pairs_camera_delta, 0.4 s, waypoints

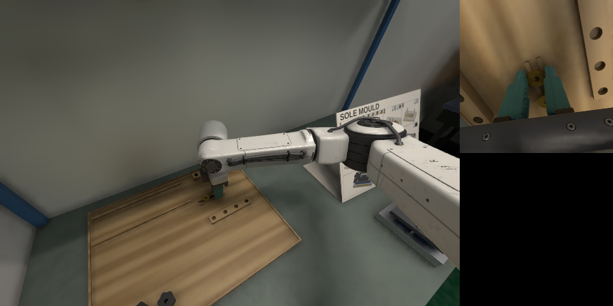R -44 129 621, 0 74 67, 35 63 -70, 24. Base. Head -35 42. Camera 539, 0 -74 -67

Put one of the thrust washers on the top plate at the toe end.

position x=+0 y=-5 z=-5 rotation rx=+0.1 ry=-0.1 rz=+0.1 grip=-23 | base forward=+0 left=+0 turn_left=+0.0 | head pan=+0.1 tilt=+0.0
